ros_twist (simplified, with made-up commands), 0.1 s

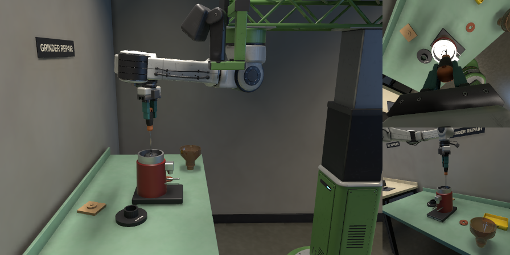R 679 -229 375, 0 0 -100, -63 -77 0, 31. Base. Camera 541 1062 640, -3 -97 -24, -100 3 0

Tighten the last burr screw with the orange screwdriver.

twist: {linear: {x: 0.000, y: -0.001, z: 0.025}, angular: {x: 0.00, y: 0.00, z: 0.91}}
gripper: {position: 0.021}
cmd_vel: {linear: {x: 0.000, y: 0.000}, angular: {z: 0.00}}
